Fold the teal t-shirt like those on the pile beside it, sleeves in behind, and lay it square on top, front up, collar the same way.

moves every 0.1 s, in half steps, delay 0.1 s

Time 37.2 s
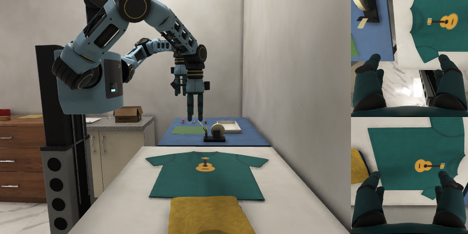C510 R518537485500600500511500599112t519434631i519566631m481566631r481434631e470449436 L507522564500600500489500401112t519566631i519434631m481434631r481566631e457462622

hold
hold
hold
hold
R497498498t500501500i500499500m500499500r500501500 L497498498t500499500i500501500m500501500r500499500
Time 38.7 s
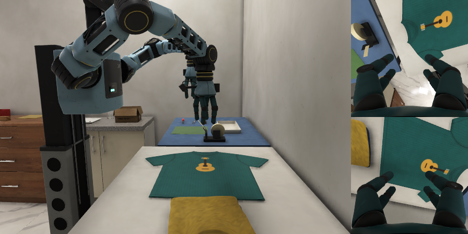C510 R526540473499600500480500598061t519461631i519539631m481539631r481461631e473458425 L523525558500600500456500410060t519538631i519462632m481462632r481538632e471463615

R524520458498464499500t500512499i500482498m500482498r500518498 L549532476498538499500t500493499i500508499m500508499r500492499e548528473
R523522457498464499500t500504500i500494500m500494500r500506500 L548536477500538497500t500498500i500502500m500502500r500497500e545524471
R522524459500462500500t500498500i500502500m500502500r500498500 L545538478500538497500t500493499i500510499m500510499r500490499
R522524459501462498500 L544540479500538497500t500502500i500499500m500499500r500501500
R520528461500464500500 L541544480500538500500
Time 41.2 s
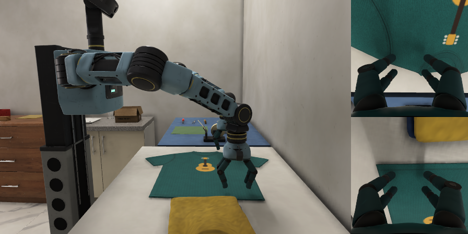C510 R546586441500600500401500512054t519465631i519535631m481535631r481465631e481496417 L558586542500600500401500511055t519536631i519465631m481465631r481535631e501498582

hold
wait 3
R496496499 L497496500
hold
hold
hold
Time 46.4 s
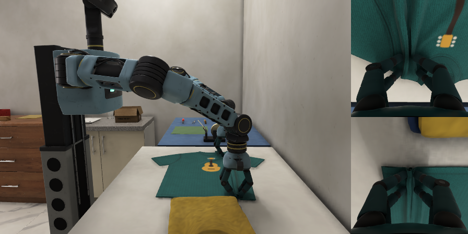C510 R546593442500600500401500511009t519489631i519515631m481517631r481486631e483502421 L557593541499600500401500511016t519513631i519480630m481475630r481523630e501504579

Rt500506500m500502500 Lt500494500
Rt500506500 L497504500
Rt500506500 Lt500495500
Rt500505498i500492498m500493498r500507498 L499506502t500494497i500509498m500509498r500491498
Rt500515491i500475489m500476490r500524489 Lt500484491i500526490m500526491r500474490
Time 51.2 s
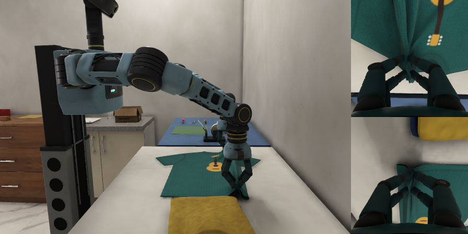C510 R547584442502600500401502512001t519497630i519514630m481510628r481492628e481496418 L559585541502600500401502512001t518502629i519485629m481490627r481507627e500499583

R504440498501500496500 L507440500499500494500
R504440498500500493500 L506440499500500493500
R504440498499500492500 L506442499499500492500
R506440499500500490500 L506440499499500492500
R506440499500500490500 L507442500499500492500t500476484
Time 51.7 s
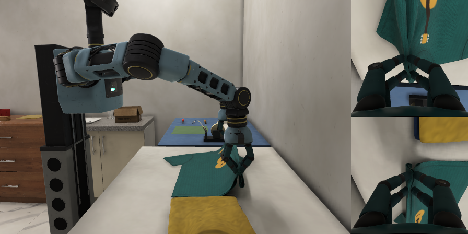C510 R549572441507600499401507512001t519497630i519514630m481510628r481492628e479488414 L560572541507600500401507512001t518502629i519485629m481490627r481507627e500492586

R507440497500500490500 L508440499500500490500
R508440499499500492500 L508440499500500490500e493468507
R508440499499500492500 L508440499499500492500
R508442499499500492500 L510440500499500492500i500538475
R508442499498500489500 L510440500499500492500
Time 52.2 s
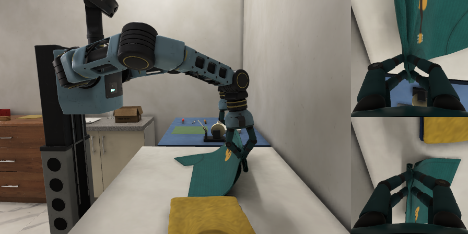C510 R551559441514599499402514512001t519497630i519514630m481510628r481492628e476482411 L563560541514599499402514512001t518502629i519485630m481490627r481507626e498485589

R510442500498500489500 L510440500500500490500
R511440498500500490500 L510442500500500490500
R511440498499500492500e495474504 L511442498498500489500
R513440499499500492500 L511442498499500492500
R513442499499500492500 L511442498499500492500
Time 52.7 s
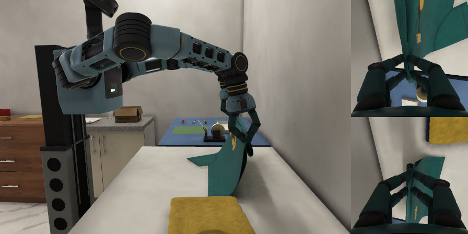C510 R554548440520598498403520512001t519497630i519514630m481510628r481492628e474477410 L565549540520598498403520512001t518502629i519485630m481490627r481507626e497480590

R513442499500500490500 L511442498500500490500
R511444498498500489500 L511442498498500489500
R511444498498500489500 L513442499498500489500e493474495
R511444498498500489500 L513442499498498489500e495476494
R514442498499500487500 L516442499498498489500m500529481
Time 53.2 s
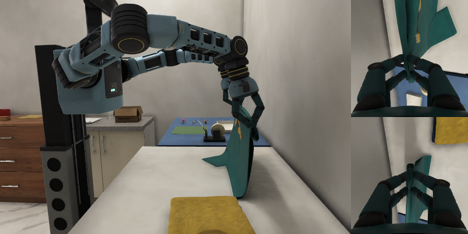C510 R557535440528596497405528511001t519497630i519514630m481510628r481492628e472472410 L569535540527596497405528512001t518502629i519485630m481489627r481506626e495476591

R517442497499500487500 L514444498499500487500
R517442497499500487500 L517444497499500487500
R517444497498500489500 L517444497499500487500
R517444497498500489500 L517444497498500489500
R518444498498500489500 L518444498498500489500
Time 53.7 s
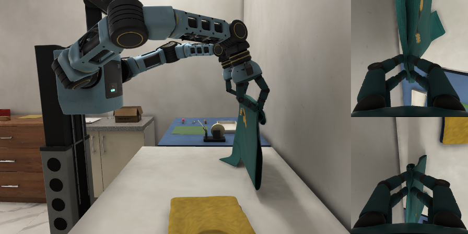C510 R561523439536593496407536511001t519496630i519514630m481509628r481492628e471469411 L573523539535593496407536511001t518502629i519484630m481489627r481506626e494472590

R518444498498500489500 L518444498498500489500
R518444498499500487500 L520444499499500487500
R518444498499500487500 L518444498499500487500e499482484
R518444498499500487500 L520444497499500487500e499482480
R520444497498500489500 L520444497498500489500e501484478
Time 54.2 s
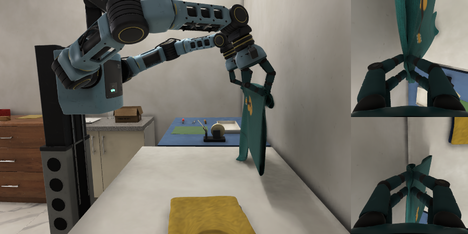C510 R566511439543590495410543511001t519496630i519514630m481509628r481492628e471466412 L578512539543590495410543511001t518502629i519484630m481489627r481506626e493469589

R522444496498500489500 L521446498498500489500e503488478
R522446496498502489500 L523446499498500489500
R521450498498500489500 L521448498498500489500
R518454498498500489500 L518454498500500490500
R513462499500500490500 L514462498500500490500
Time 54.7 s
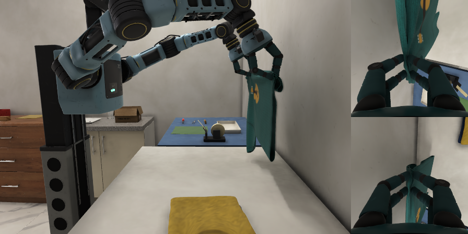C510 R571500438550587494414550510001t519496630i519514630m481509628r481492628e472463416 L583500538549587494414550511001t518501629i519484630m481489627r481506626e493465585

R508470499 L511470498
R506482499
R502492501500500497500 L500490500500500497500
hold
R497498500
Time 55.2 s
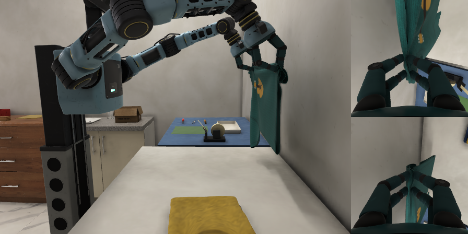C510 R574495438553585494416553510001t519496630i519513630m481509628r481492629e472462418 L586496538552585494416553511001t518501629i519484630m481489627r481506626e493464582

Ri500462474
L497500500
hold
hold
hold
hold
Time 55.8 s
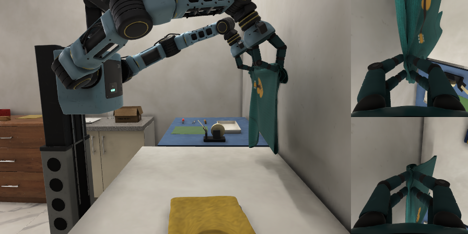C510 R574495438553585494416553510001t519496630i519513630m481509628r481492629e472462418 L586496538553585494416553511001t518501629i519484630m481489627r481506626e493464583

hold
hold
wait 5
R496510499500500500500 L496508502
R494520501500500503500 L496520502500500503500
R493536503 L493536503499498504500
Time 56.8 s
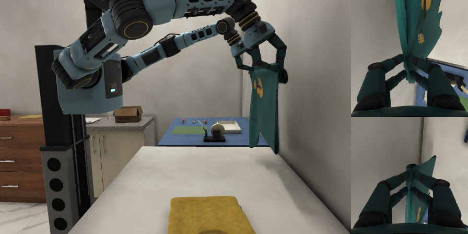C510 R574496438553585494416553510001t519496630i519513630m481509628r481492629e472462418 L586496538553585494416553511001t518501629i519484630m481489627r481506626e493464583

R490548503499500504500e504508498 L490548503499498504500
R485554504499500504500 L484554506499498504500
R475556504501500506500 L474556506501500506500e499512522
R462554505501500506500 L461554507500500507500e494508530
R449552506501500506500 L449552506e489506536
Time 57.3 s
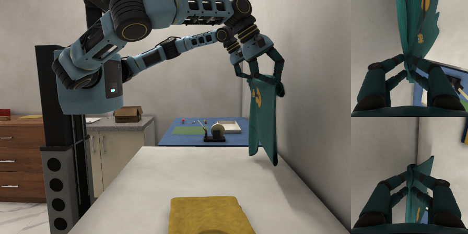C510 R572506439550586494414550510001t519496630i519514630m481509628r481492629e472464415 L584506538550587494414550510001t518501629i519484630m481489627r481506626e494467586

R442550506501500506500 L444550507501500506500e487508540
R439548506501500506500 L441548507501500506500e485508538
R442546506501500506500 L441546507501500506500e487508535
R444546507501500506500 L441546507501500506500e486508534
R444546507501500506500 L441546507501500506500e487508532
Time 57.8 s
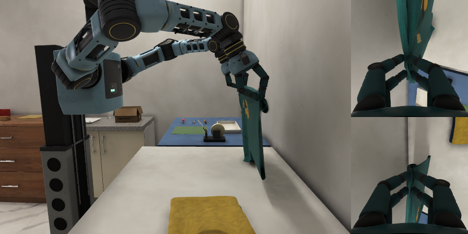C510 R561517440547588494412547510001t519496630i519514630m481509628r481492629e466464408 L573517540547588495412547510001t518501629i519484630m481489627r481506626e491468595

R441546507501500506500 L443546508501500506500e486508530
R441544507501500506500 L441544507498500506500
R441546507501500506500 L441544507498500506500
R442544506501500506500 L441544507500500507500
R442546506501500506500 L444546507
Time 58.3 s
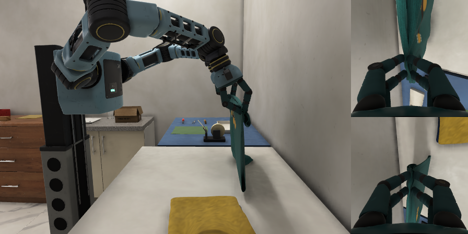C510 R549527441544590495411544511001t519496630i519514630m481509628r481492628e461466402 L561527541544590495411544510001t518501629i519484630m481489627r481506626e487470602

R442546506501500506500e486524475 L444546507501500506500
R441546507501500506500e487532474 L442546506501500506500
R442546506500500507500e489528478 L441546507500500507500
R444546507500500507500e490520483 L442546506501500508500
R444546507501500508500e491514489 L444546507501500508500
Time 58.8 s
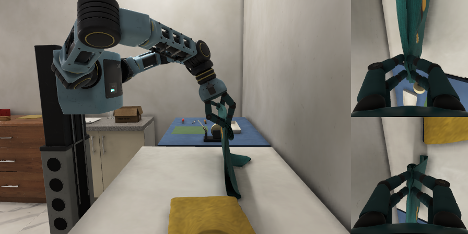C510 R537537443540591495409541511001t519496630i519514630m481509628r481492628e457470397 L549537542540591495409541511001t518501629i519484630m481489627r481506626e484473608

R444546507e487526481 L444546507
R444546507503500507500e488534479 L444546507500500507500
R442546506501500506500 L444546507500500507500
R444546507500500507500 L444546507501500508500
R444546507501500508500 L444546507501500508500t500476484
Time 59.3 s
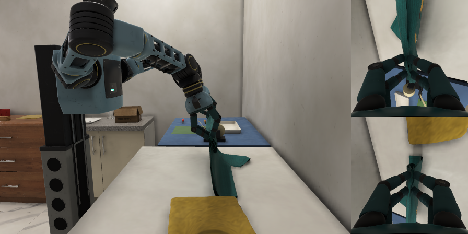C510 R525547444536593496407536511001t519496630i519514630m481509628r481492628e454476392 L537547544536593496407536511001t518502629i519484630m481489627r481506626e482476611

R444548507500500510500e492532487 L443548508501500508500
R444548507500500510500e494536488 L444548507500500510500
R445548505501500508500e492532490 L444546507500500510500e496530512
R445546505501500508500 L444546507500500510500r500473481
R444548507501500508500 L444546507501500508500i500539474
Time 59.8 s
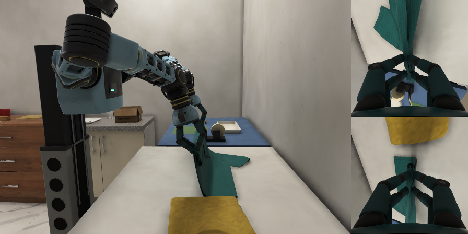C510 R514557445530595496405530511001t519496630i519514630m481509628r481492628e452482390 L525558545530595496405530511001t518502629i519484630m481490627r481506626e481480614

R444548507500500510500e492534490 L444548507501500508500
R444548507500500510500 L444548507501500508500e498532506
R445546505501500508500 L444548507500500510500e496536509
R444546507501500508500 L444546507500500510500e496532509
R444546507503500510500e493528495 L444544507500498510500e498526503
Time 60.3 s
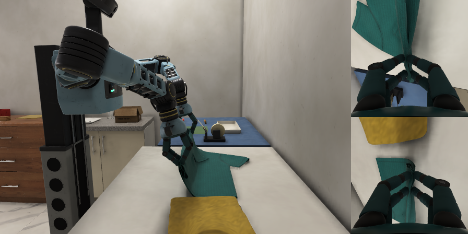C510 R502568447524597497404524512001t519497630i519514630m481509628r481492628e450488388 L514568546524597497404524512001t518502629i519484630m481490627r481506627e480487616

R444546507502500511500e492534494 L444546507500500510500e498528503
R442544506502500511500e492534494 L444544507502500511500e494534508
R441544507502500511500 L444544507502500511500e497536505
R441544507500500510500 L441544507502500511500
R441544507502500511500e491532499 L441544507500500510500
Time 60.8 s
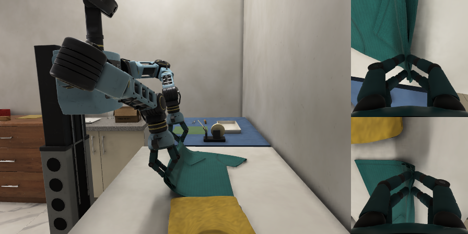C510 R490578448517599498402517512001t519497630i519514630m481510628r481492628e449494386 L502578548516599498402516511001t518502629i519484630m481490627r481507627e479493618

R444544507502500511500e494532498 L441544507500500510500e494528501
R447542506502500511500 L445540505502500511500e494534505
R452538505500500510500 L449538506502500511500
R459530506500500510500 L462530505500500510500
R470522504e496518499 L469524505500500507500
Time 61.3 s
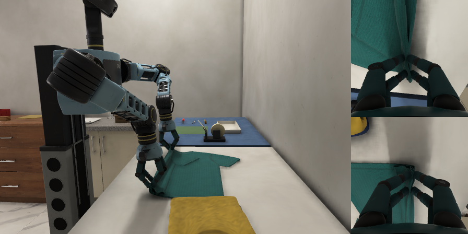C510 R478587450509600499401509512001t519497630i519514630m481510628r481493628e448499386 L490587549509600499401509512001t518502629i519485630m481490627r481507627e478500618

R479514502501500506500
L490506500500500503500
hold
hold
R500498500
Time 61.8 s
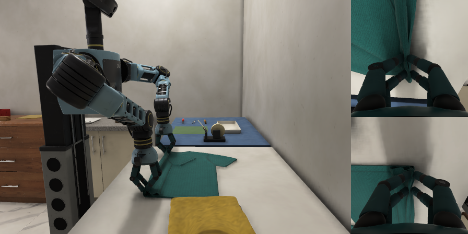C510 R474590450505600499401506512001t519497630i519514630m481510628r481493628e447502386 L486590550505600499401505512001t518502629i519485630m481490627r481507627e478501618

hold
Rt500521486i500465478m500471481r500528481 L497498500t500479486i500535478m500526484r500476484
R496500499t500504495i500482491m500488493r500511493 L494498501t500497496i500519491m500510495r500492496
R494500501500498503500t500483501i500505500m500510502r500488502 L493500503502500501500t500518501i500496499m500490502r500513503
R492500501t500476502i500514501m500518503r500480503 L493500503500500503500t500525502i500487501m500482504r500521504
R492498501500500503500t500476502i500518502m500520503r500477503 L493500503t500525502i500482503m500480504r500523504
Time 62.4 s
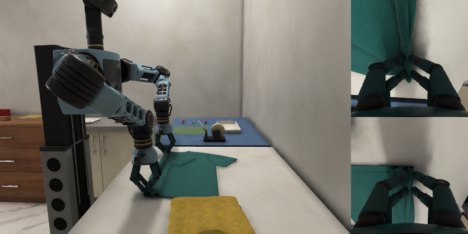C510 R474590450505600499401505512002t519494629i519513630m481510628r481492628e447502386 L486590550505600499401505512002t518504629i519486629m481490627r481507627e478502618

R493498500500500503500t500487500i500513501m500513501r500485501 L493498500500500503500t500513501i500488502m500488502r500514502
R493498500t500497500i500505500m500505500r500494500 L492498501t500503500i500495501r500505501
R494500501500500503500i500501500r500499500 L492500501500500503500m500499500
R493500503r500501500 L493500503
R492500501500500503500 L493500503500500503500m500501500
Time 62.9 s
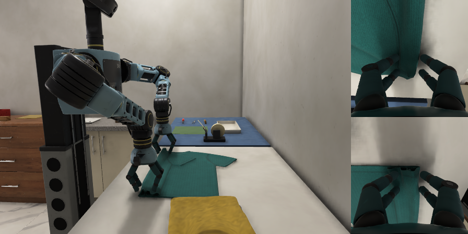C510 R473590450503600500401503512041t519471631i519528631m481529631r481471631e447502386 L484590550503600500401503512041t518529631i519471631m481471631r481529631e478502619

L492498501i500501500
R493498500500500503500 L492498501500500503500
R492498501
R492498501499500502500 L493500500500500503500
R494500501499500502500 L494500501
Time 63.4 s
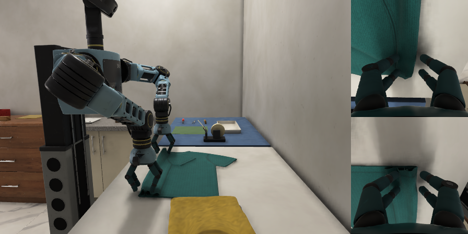C510 R472590450501600500401501512040t519472631i519528631m481529631r481471631e446502386 L483590550501600500401501512040t518528631i519472631m481472631r481528631e478502619

hold
R497500500
hold
hold
R497492500t500503500i500496500m500496500r500503500 L497492500t500498499i500504499m500504499r500496499
R500482500t500509498i500487497m500486497r500513497 L498484499t500492498i500512497m500512497r500488497
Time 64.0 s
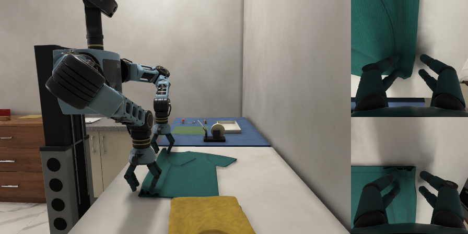C510 R471590450500600500401500512040t519472631i519528631m481528631r481471631e447502386 L483590550500600500401500512040t518528631i519472631m481472631r481528631e478502619

R502470501t500504499i500495499m500494499r500505499 L501472498t500497500i500505499m500504499r500495499
R503462500t500499501i500501501m500501501r500499501 L504464498t500492499i500512497m500511497r500488497
R506458499t500497501m500505501 L507458497t500502501i500495501m500495501r500504501
R510458500i500504501m500504501r500497501 L511458495t500503501
R516462499500500503500 L517458493m500493502
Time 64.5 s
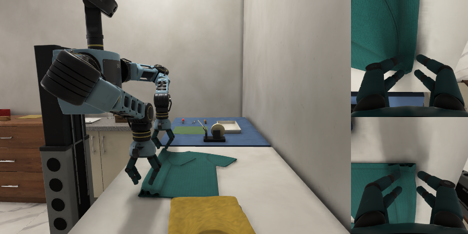C510 R472584450501600500401501512032t519475631i519524631m481523631r481476631e445500385 L483585550500600500401500512023t518521630i519482629m481481629r481518629e477500620

R521464498 L527460490
R535468495 L547460482
R551470494 L567462474
R566474493e529482511 L589464465e545476461
R577476491e534480514 L602468459e549476451
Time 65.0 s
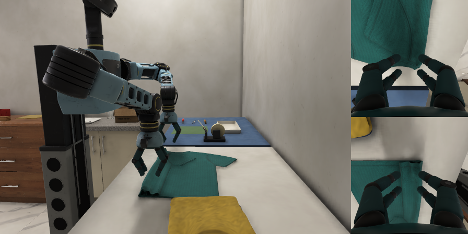C510 R479576450499600500401499512035t519475631i519526631m481525631r481475631e445497385 L493575546500600500401500512035t518525631i519475631m481475631r481525631e479496618

R583478490 L612470456e551480445
R585482491 L614474456e550484440
R582488492 L610482458
R579492492500500497500 L606490460
R577498491 L604500463
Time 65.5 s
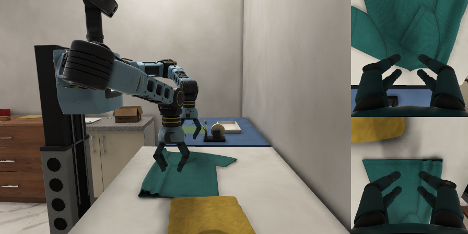C510 R497573448499600500401499511035t519475631i519526631m481525631r481475631e453494389 L517570537499600501401499512035t518525631i519475631m481475631r481525631e490492606

R580504490 L606508464
R580510490 L605516466
R579516492 L605522466
R576518493 L599528467e530524416
R571520494 L594530471e524526417
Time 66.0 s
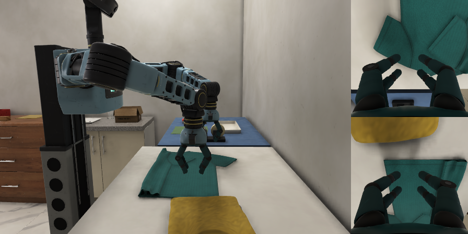C510 R514575445499600500401499511035t519475631i519526631m481525631r481475631e462495394 L539573529499600500401499512035t518525631i519475631m481475631r481525631e498495592

R561522494 L578534476e518526422
R549526496 L566536483
R540526496 L551536487
R530532496 L541538490500500497500
R521534498 L531540495
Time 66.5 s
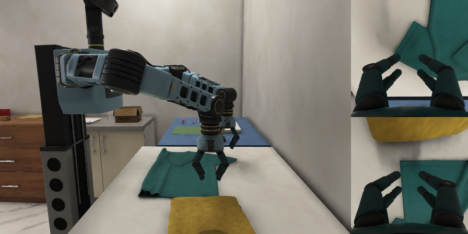C510 R526580444499600500401499511035t519475631i519526631m481525631r481475631e469497401 L555580524499600500401499512035t518525631i519475631m481475631r481525631e502501576

R516536499 L522538496
R510532500 L514532498
R504526501 L507524500
L502516501
R499506502
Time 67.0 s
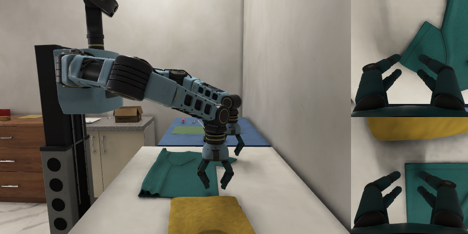C510 R530587444499600500401499512035t519475631i519526631m481525631r481475631e471501404 L560587523500600500401500511035t518525631i519475631m481475631r481525631e501507568

hold
R497500500
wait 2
R497504500 L496504502
R497512500 L496512502
R497518500 L498518503
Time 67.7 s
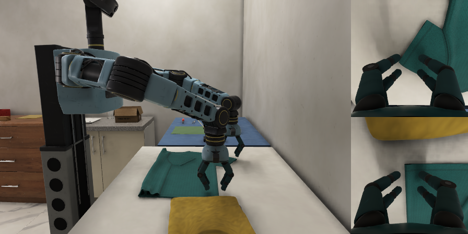C510 R530588444500600500401500512035t519475631i519526631m481525631r481475631e472502404 L560588523500600500401500512035t518525631i519475631m481475631r481525631e501507567

R497520500 L498518503
R497518500 L497518505
R497516500 L495518504
R497512500
L496506502
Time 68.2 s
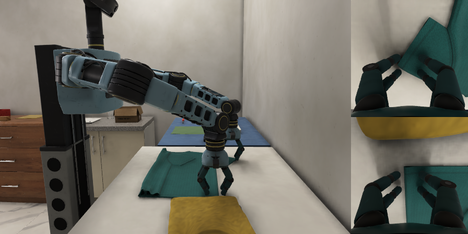C510 R529592444500600500401500512035t519475631i519526631m481525631r481475631e472504405 L560592524500600500401500512035t518525631i519475631m481475631r481525631e501510566

hold
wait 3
R497500500 L497502500
R497502500 L497504500
R497504500 L497506500
R499506502
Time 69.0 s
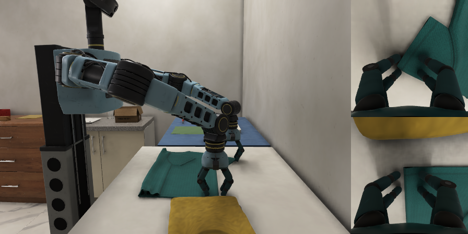C510 R529593443500600500401500512035t519475631i519526631m481525631r481475631e472504405 L559593524500600500401500512035t518525631i519475631m481475631r481525631e500511565

L496504502
R499506502
Rm500501500 L499504502
L499504502
Lr500502501
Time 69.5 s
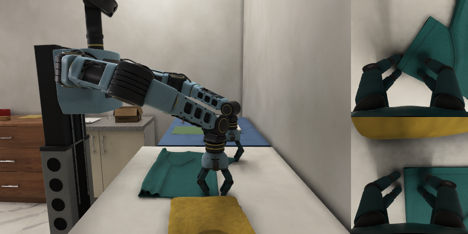C510 R529594443500600500401500512034t519475631i519525631m481525631r481475631e472505406 L559594524500600500401500512034t518525631i519475631m481475631r481525631e500511565

Lt500502500
Ri500500501
hold
Rm500502501 Lt501501501
Rt500505500i500495501m500497501r500505500 Lt500496500i500504500m500505500r500496500
R497504500501500498500i500495500m500496500
Rt500505500i500495500m500495500r500505500 Lt500495500i500504500r500496500
R500504500t500505500i500494500m500495500r500505500 Lt500496500i500504500m500505500r500496500
